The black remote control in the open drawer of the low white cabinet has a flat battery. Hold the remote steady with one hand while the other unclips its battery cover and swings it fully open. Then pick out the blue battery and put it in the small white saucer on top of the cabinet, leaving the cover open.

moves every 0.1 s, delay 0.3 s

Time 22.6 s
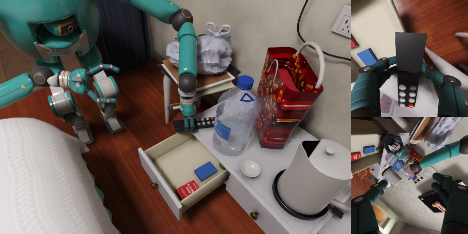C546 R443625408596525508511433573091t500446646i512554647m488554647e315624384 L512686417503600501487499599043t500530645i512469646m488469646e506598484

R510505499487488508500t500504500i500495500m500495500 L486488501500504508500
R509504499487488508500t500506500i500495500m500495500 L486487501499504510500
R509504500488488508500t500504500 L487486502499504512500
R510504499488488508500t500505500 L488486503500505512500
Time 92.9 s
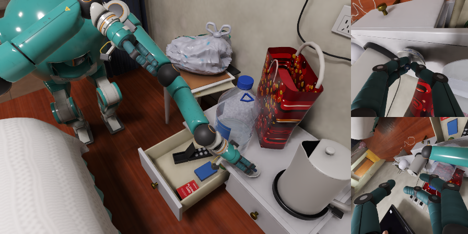C546 R484584374570555454509557582034t500461645i512529647m488494636e389576356 L566680359574567492476537590002t500510645i512491647m488490647e492630431

L500501500
L499502500
L498502500
L498502500
L499502500
hold
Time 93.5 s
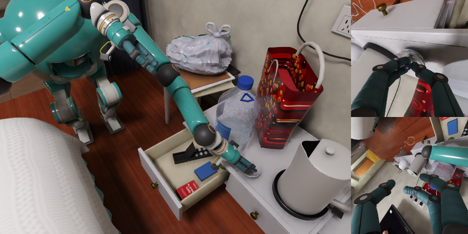C546 R484584374570555454509557582034t500461645i512529647m488494636e389576356 L566680359574567492477537590002t500510645i512491647m488490647e492630431

hold
hold
hold
hold
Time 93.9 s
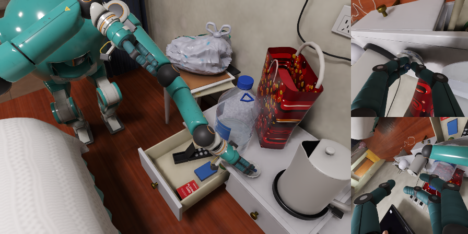C546 R484584374570555454509557582034t500461645i512529647m488494636e389576356 L566681359574567492477537590002t500510645i512491648m488490647e491630431

hold
L500501500
hold
L500501500
hold
Lt500497499i500504499m500503499
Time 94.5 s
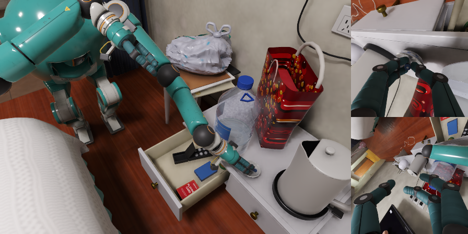C546 R484584374570555454509557582034t500461645i512529647m488494636e389576356 L566681359574567492477537590002t500510646i512491648m488490647e491630431

Lt500499500i500501500m500501500
L501500499t500501500i500498500m500498500
Lt500502500i500497500m500497500
L500499498t500504499i500496499m500496500
L500499498t500508499i500491499m500492500
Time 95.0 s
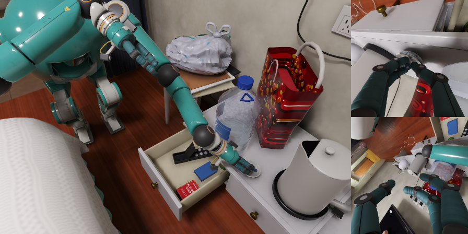C546 R484584374570555454509557582034t500461645i512529647m488494636e389576356 L566681359574567492477537590003t500511646i512490648m488490647e491630431

Lt500508499m500492500
Lt500505500i500496499m500496500
hold
hold
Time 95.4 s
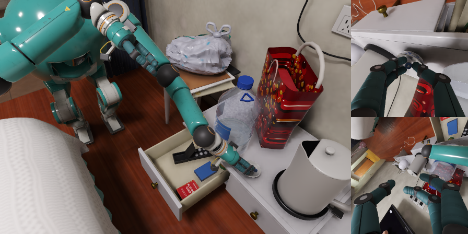C546 R484584374570555454509557582034t500461645i512529647m488494636e389576356 L566681358574567492477537590012t500515645i512486647m488486647e491630430

L500495499t500501501
L500490498
L498484497
L496482496t500499500
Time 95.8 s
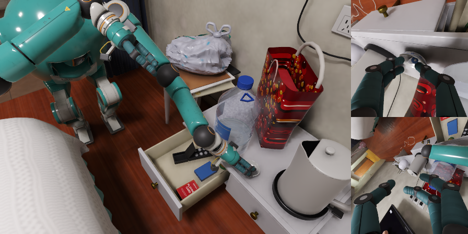C546 R484584374570555454509557582034t500461645i512529647m488494636e389576356 L566681358574567492477537590021t500520645i512482646m488482646e491629430

L495482496
L495484496
L497491498
hold
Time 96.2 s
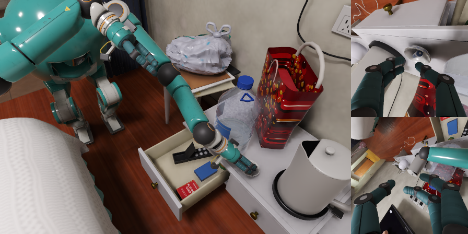C546 R484584374570555454509557582034t500461645i512529647m488494636e389576356 L565675357574567492477537590021t500520646i512482646m488482646e492628430

hold
Rt500505500i500504500m500521508 L498497499t500504499i500496500m500496500
Rt500496500i500512499m500547510 L494493497t500512499i500487500m500488500
Rt500494500i500513500 L489489495t500519500i500481500m500481500
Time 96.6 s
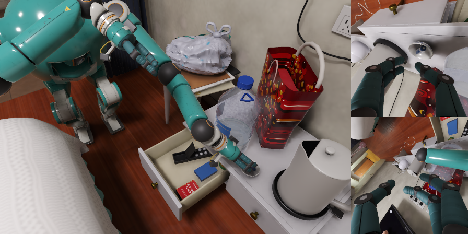C546 R484584374570555454509557582034t500461645i512529647m488494636e389576356 L564671356574567492477537590021t500520646i512482646m488482646e493628430

Rm500530503 L485486493
L482483492i500491500
Rm500505500 L481482491
L481481491
